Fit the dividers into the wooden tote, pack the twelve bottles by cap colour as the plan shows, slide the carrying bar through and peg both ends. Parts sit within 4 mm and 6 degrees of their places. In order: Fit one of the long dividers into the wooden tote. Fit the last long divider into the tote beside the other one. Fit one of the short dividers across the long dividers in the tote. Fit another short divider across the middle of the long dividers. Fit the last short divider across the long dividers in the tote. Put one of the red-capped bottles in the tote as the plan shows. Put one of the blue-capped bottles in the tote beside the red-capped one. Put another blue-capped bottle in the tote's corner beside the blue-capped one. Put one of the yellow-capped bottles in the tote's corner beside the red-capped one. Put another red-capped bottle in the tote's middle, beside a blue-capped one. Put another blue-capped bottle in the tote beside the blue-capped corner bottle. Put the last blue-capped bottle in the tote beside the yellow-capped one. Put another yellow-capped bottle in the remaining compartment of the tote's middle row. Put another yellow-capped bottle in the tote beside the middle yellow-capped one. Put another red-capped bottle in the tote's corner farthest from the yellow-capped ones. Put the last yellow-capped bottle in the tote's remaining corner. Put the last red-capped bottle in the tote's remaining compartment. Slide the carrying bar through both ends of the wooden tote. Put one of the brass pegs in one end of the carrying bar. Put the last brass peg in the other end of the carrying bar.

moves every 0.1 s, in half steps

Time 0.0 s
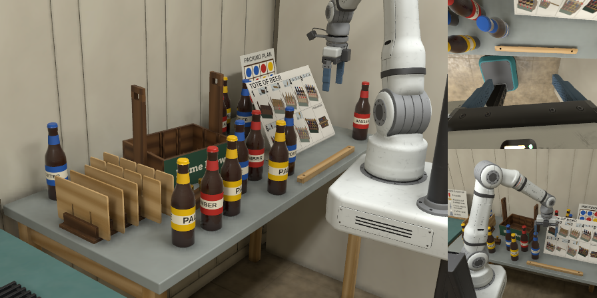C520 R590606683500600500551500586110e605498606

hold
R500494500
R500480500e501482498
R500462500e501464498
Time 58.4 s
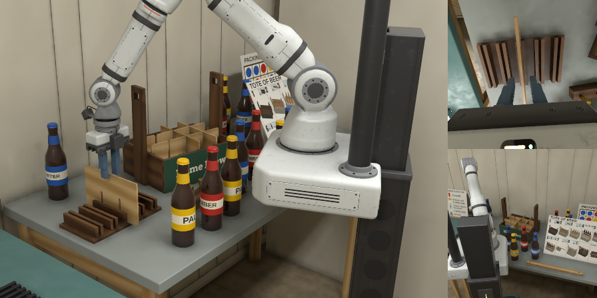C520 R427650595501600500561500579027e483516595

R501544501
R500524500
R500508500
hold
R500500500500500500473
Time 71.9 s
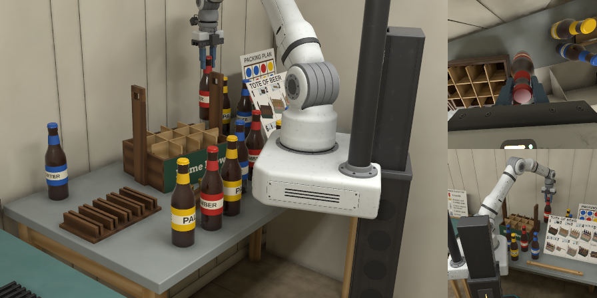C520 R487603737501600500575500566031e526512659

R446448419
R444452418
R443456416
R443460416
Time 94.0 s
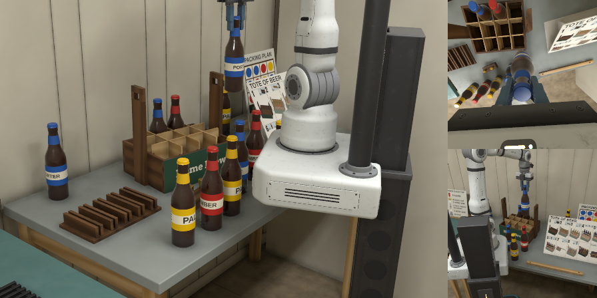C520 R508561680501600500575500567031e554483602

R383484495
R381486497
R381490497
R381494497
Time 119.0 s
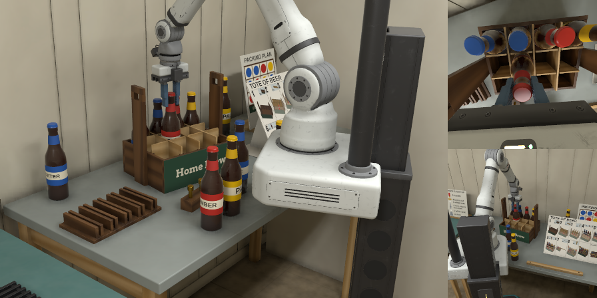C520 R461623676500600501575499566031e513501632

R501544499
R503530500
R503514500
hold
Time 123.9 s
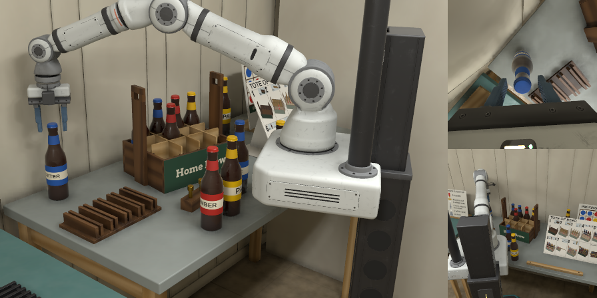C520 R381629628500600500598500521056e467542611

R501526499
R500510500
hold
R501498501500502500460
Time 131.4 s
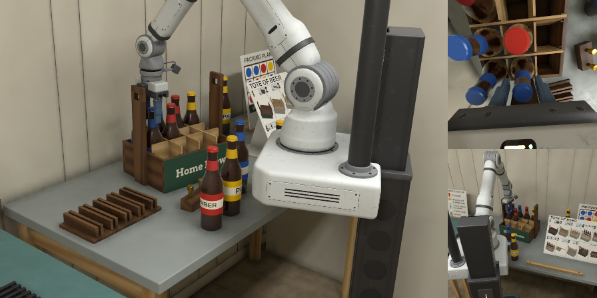C520 R448631664500600500566500425046e503506629

hold
hold
R500488500
R500466500
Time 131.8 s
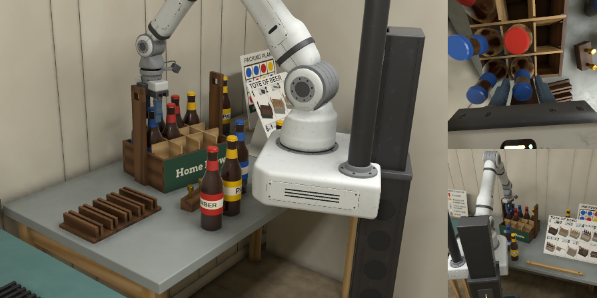C520 R448630664500600500566500425046e503506629

R500438500
R501414501
R503408500500494500500
R506416497500484500500
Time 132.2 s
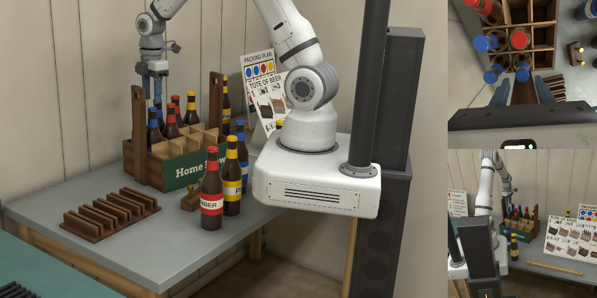C520 R448615664500600500567500426046e510500625

R512432492500476500503
R519448485500468500500
R526460478499464499503
R530468474499462499500
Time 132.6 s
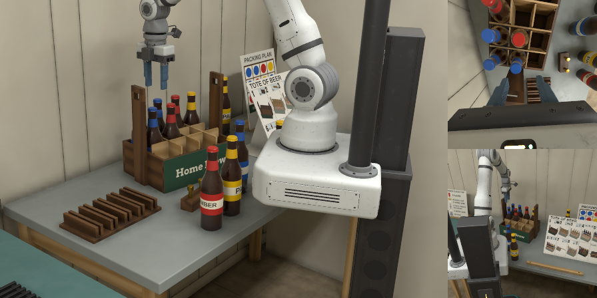C520 R451603661500600500581500442050e518494620

R529476470500462500500
R528480468500460500500
R525486465501460499503
R521490464500460500500
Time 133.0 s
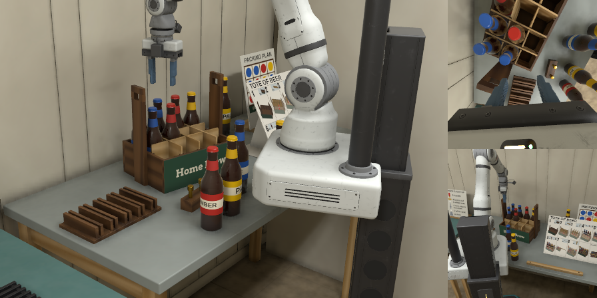C520 R457599655500600500594500467053e524490615

R515494461500460500500
R512496461499462499500
R508500459499462499500
R503502459500460500500
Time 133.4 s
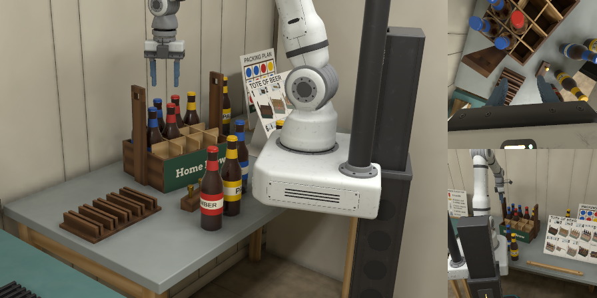C520 R460599647500600500600500494053e528488611

R498506458500460500503
R494508459500460500500
R488512461500462500500
R485516464500462500500
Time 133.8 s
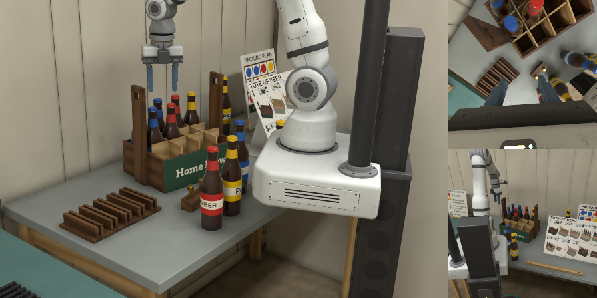C520 R458601637500600501597500526056e528488608

R483518464499460499500
R478522465499460499500
R475526468500460500500
R475530471499460501500
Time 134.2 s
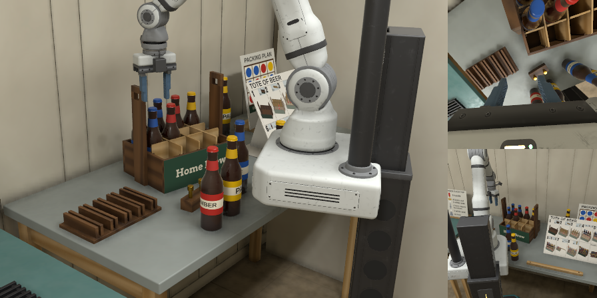C520 R454606631500600500585499552056e523489607

R477536475499462501500
R479540481500466500500
R485542487500472500500
R492536491500478500500
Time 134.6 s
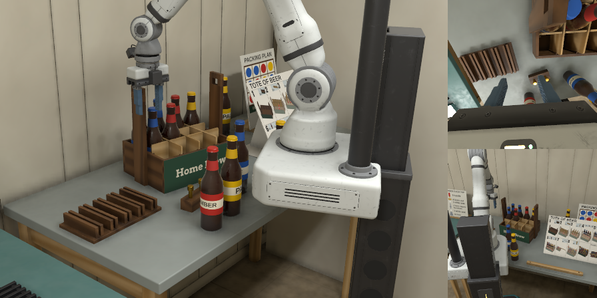C520 R450614627500600500571500570056e516492607

R497524497500486500500
R500510500
hold
hold
hold
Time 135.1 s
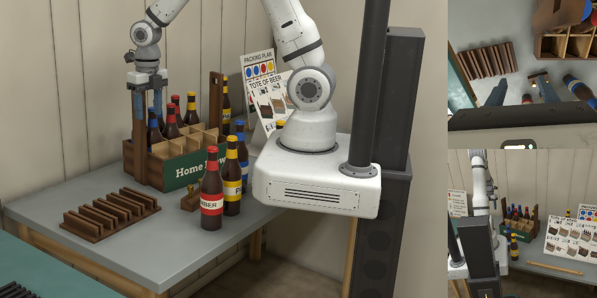C520 R450616627500600500568500573056e514493608

B499500499
B494500492
B485500478
B474501458
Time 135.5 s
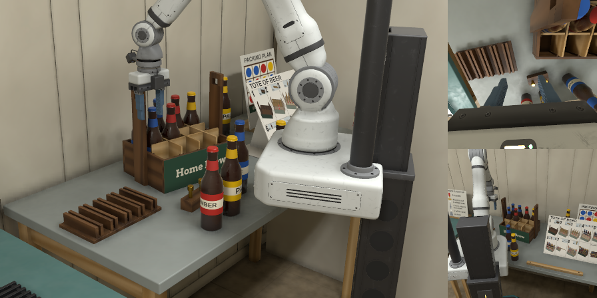C520 R452616627501600500569499572056e517493607

R506498500 B464501439
R504498501 B456501423
R503500503 B451502408
B449503396
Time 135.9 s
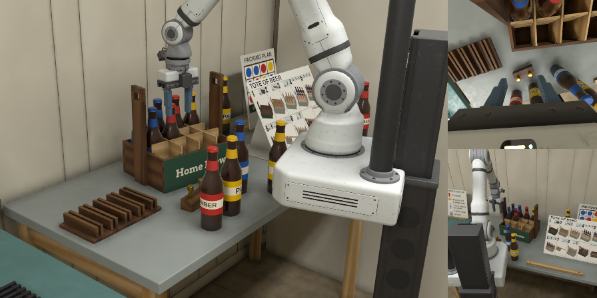C520 R470616635501600500576499565056e535493608

R502498501 B450502393
B455501392
B460503396
B467504408
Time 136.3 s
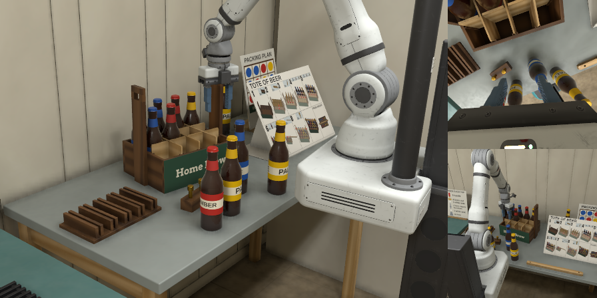C520 R499616646500600500586500550056e557493609

B478502427
R497502501 B490502447
hold
R495502496
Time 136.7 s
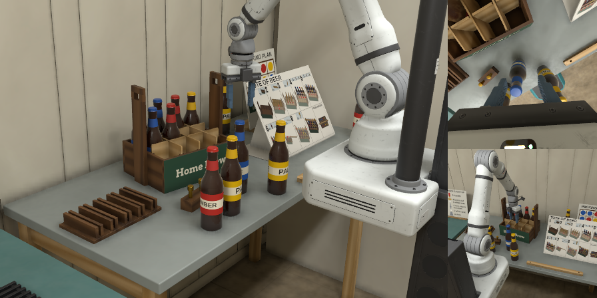C520 R515616656500600500592500539056e566493611

R497500497
R500500500
hold
hold
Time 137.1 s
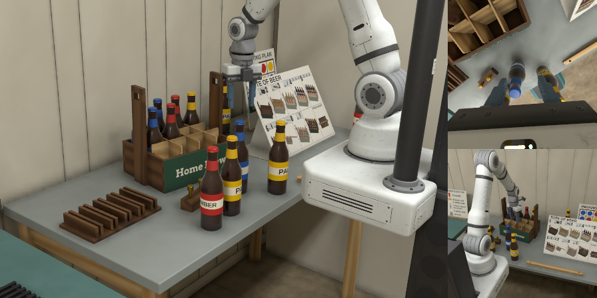C520 R516616657501600500593500537056e566493612

hold
hold
hold
hold
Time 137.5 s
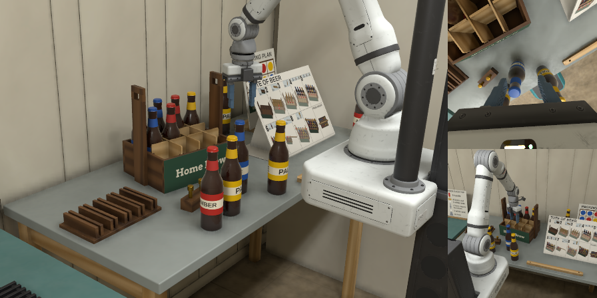C520 R516616656500600500593500537056e566493612

R501496498500496500500 B500500500
R499492497500490500500
R500490496500486500500
R500492494500484500500
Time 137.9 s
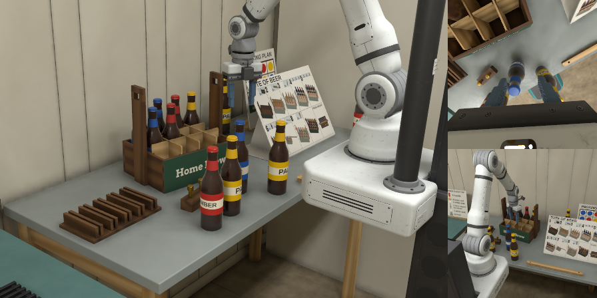C520 R516615656500600500591500542056e567493611

R499494491500482500500
R498494489500480500500
R499496487500476500500
R499496485500472500500
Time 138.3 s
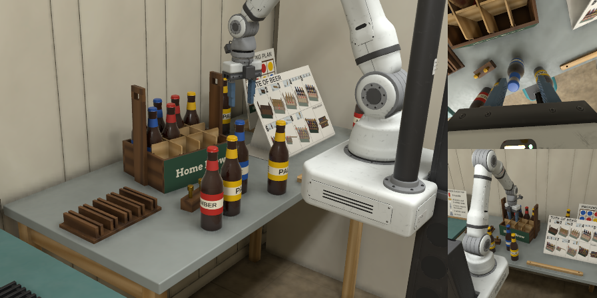C520 R516614654500600500584500555056e568492609

R498496484500466500500
R498496484500464500500
R498498482500464500500
R498500482500464500500
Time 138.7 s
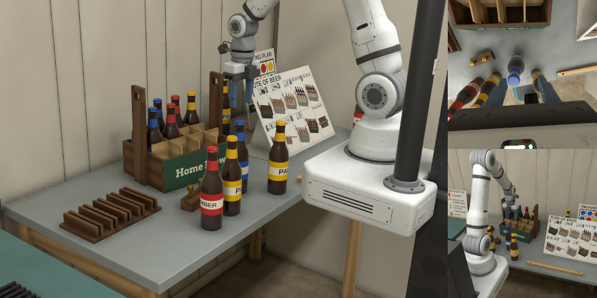C520 R516613651500600500568499573056e568491607

R498500482500462500500
R498502482500464500500
R499502485500466500500
R499502485500468500500
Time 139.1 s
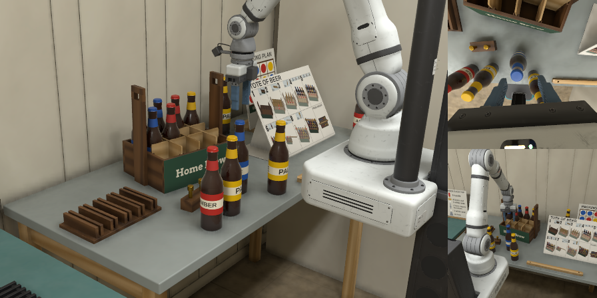C520 R515613647500600501550499587056e568491606

R499504487500472500500
R499504487500476500500
R497506490500482500500
R498506493500484500500
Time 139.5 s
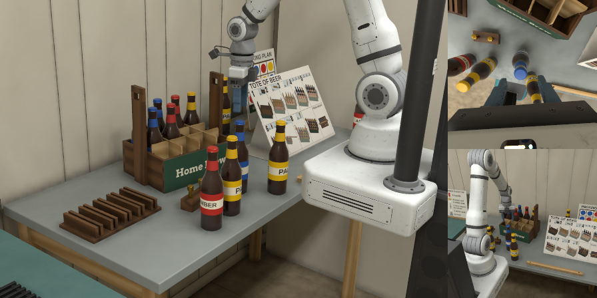C520 R515614645500600501532499595056e568491605

R500508494498486499500
R501506496498490499500
R501504498500494500500
hold
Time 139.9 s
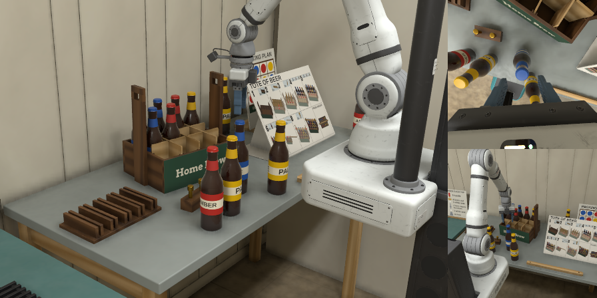C520 R515616644500600500523500597056e567491605

hold
hold
R502522501
R503544499
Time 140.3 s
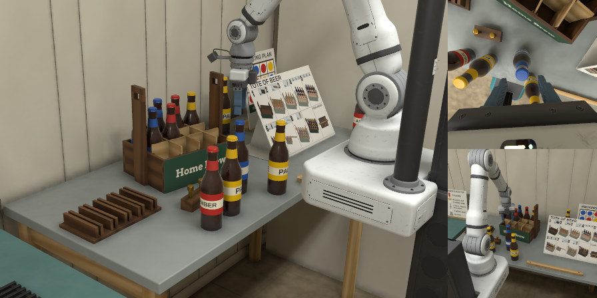C520 R515617644500600500523499597056e567491606

R503562499
R500564500
R500558500
R500546500
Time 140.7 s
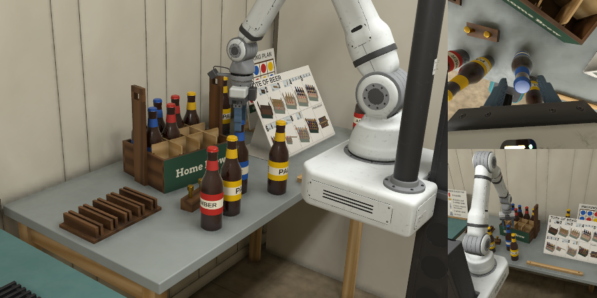C520 R515630644500600500523500597056e559496611

R500526500
hold
hold
R501500498499500502460
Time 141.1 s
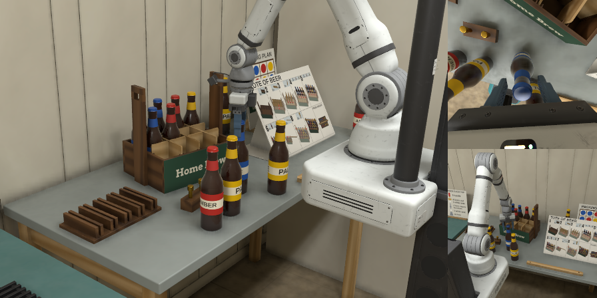C520 R515633644500600500523500597056e557498612

R500500500500500500460
R502500501500500500460
hold
R500500500500502500460
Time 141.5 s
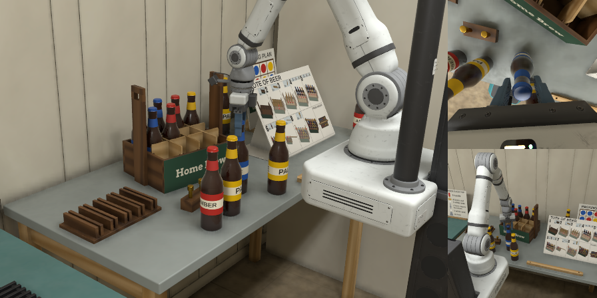C520 R515633644500600500523500597038e557498612

R500498500500502500462
R500500500500500500500
hold
hold
hold
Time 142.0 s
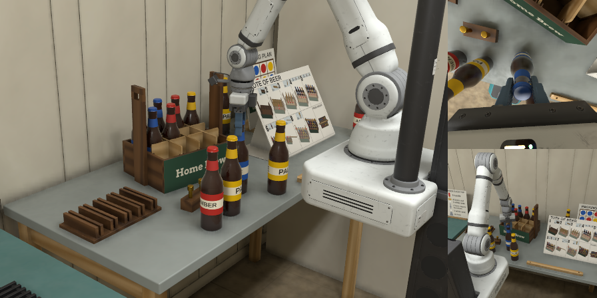C520 R515633643500600500523500597031e557498612

R500478500500498500500
R497454501500496500500
R492424503500488500500
R484404507499480502500
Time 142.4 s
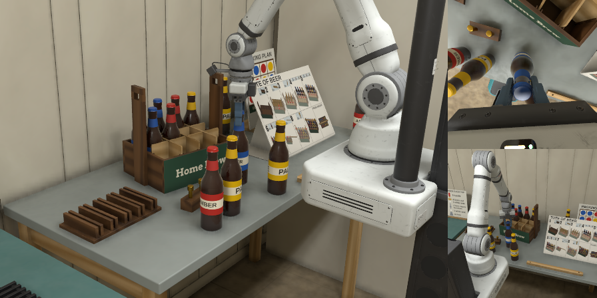C520 R514623644501600500518500598031e562495609

R471396514501472503500
R458396525501468503500
R445404537502464501500
R436416548502462501500
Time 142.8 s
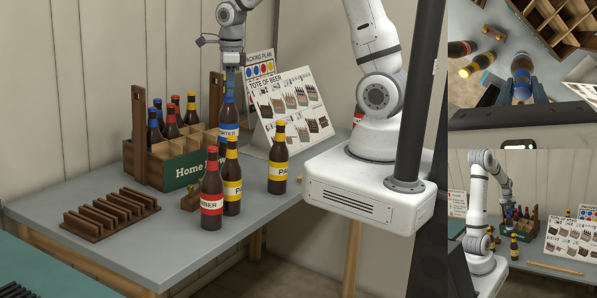C520 R505603650501600500494500600031e567491605

R434430560501460503500
R436440570501460503500
R441450580501462503500
R446460589502462501500
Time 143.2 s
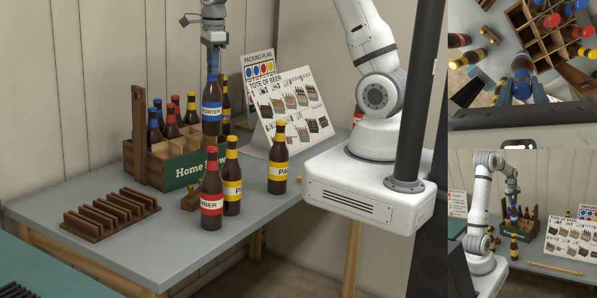C520 R493591664500600500467501594031e561495611

R456470597501462503500
R467478607501462503500
R481486610501464503500
R491494610502468501500
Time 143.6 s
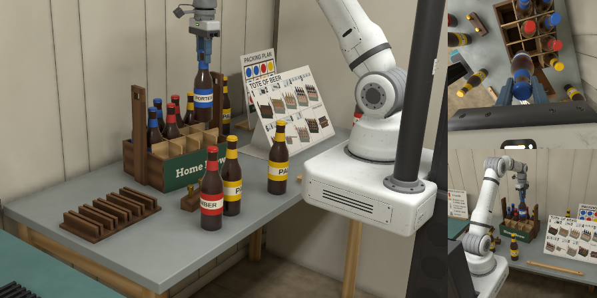C520 R487588686500600499443500582031e553505623

R500506594502474501500
R508514574502482501500
R508524540502490501500
R507526516500496500500
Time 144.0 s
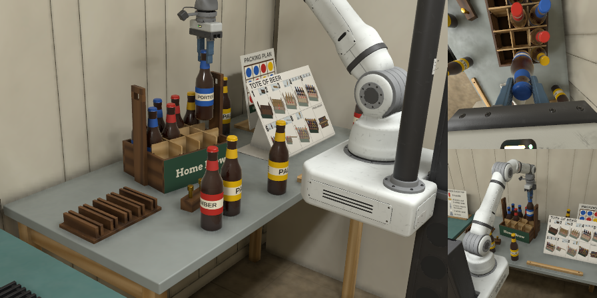C520 R488592699500600501434499575031e550513633

R503518499500498500500
R501504498
hold
hold
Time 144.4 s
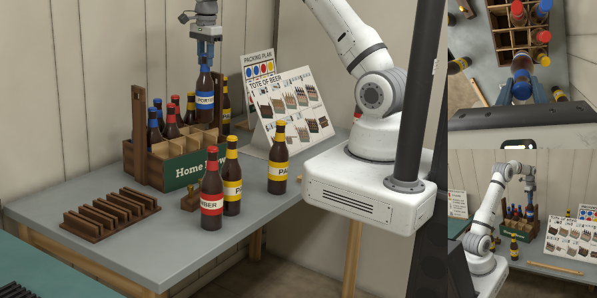C520 R488594699500600500434499575031e550513634

hold
hold
hold
R501494496
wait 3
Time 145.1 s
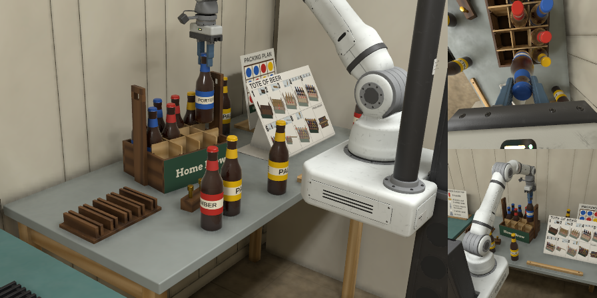C520 R488594699500600500434499575031e550513633

R503510503
R504524506
R503532503
R502530501
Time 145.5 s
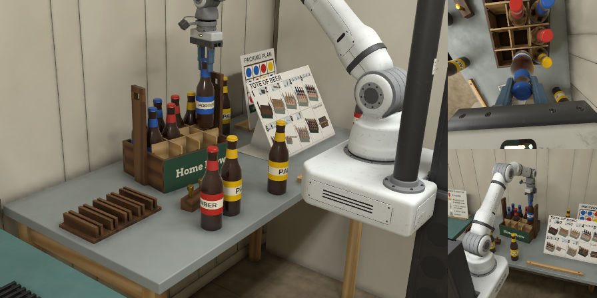C520 R488598700500600500434499575031e550514635

R501532498
R501538498
R501552498
R501566498
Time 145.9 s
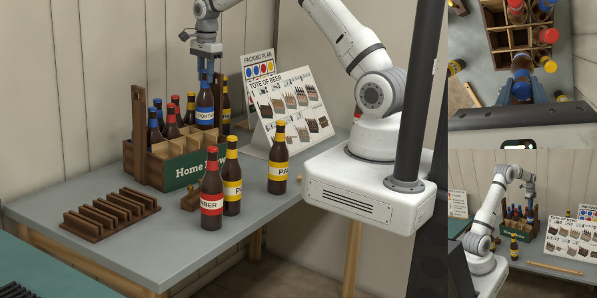C520 R488607700499600501434499575031e548517636

R503572499
R502574501
R503568499
R501558498
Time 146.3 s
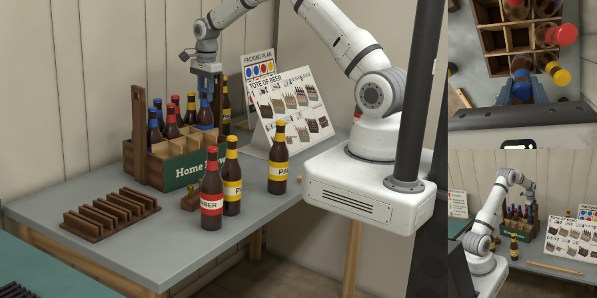C520 R488625700500600501434499575031e545522639

R501542498
R501528498
R501512498
hold
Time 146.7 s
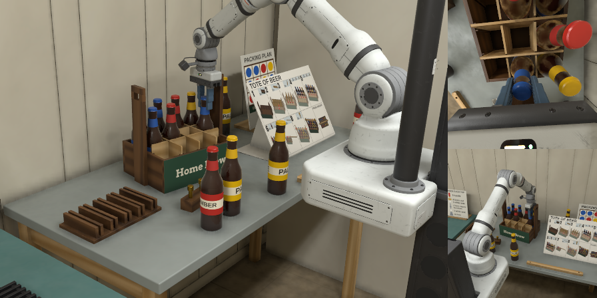C520 R488630700500600500434499575031e543525641

hold
hold
R502502501498500499515
hold
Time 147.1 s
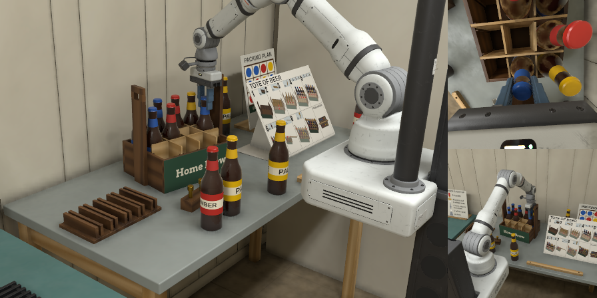C520 R488630700500600500434499575031e543525641

hold
R501502498500500500500
hold
hold
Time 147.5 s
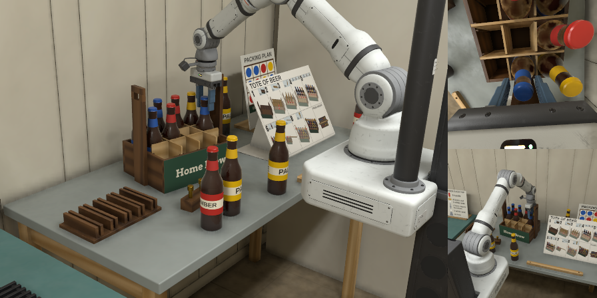C520 R488631700500600500434500575046e543526641

R500494500
R500478500
R500458500
R503436499500502500500
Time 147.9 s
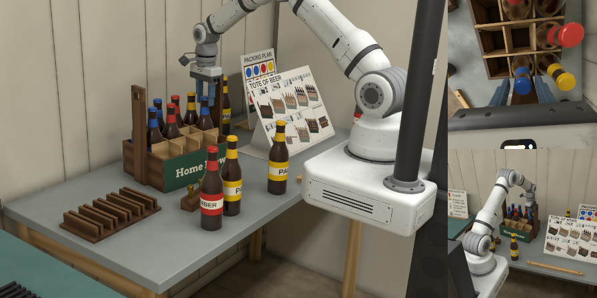C520 R488627700500600500434500575046e544524640

R506422496500504500503
R520420482500510500500
R538426463500516500505
R558438445500522500500
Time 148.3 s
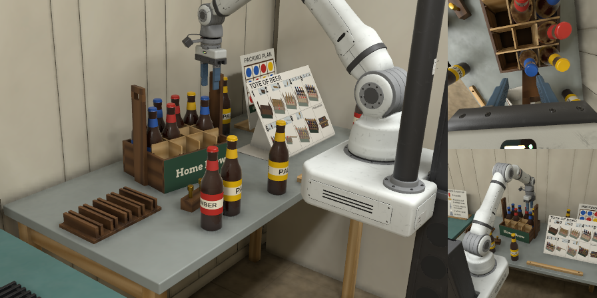C520 R493610695499600501440499580051e550514634

R568450436500524500500
R574466430498526499500
R578476427498528499505
R580482426498530499500
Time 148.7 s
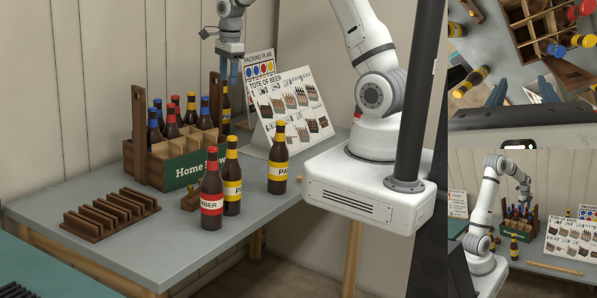C520 R508603680499600500457499590056e562500623

R580486426498532499500
R578492425499532497500
R578498425499532497500
R578504425500530500500
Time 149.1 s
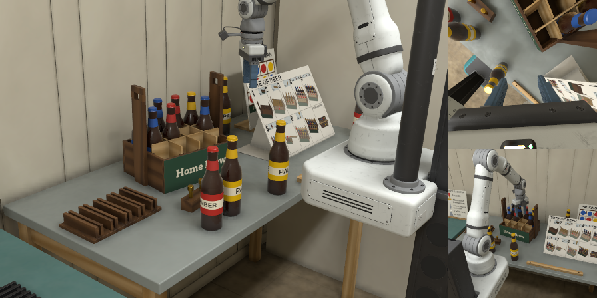C520 R522602667500600500475500597056e574491610

R578508425500530500500
R578516425498528499500
R575526428498526499500
R564538439499522497500
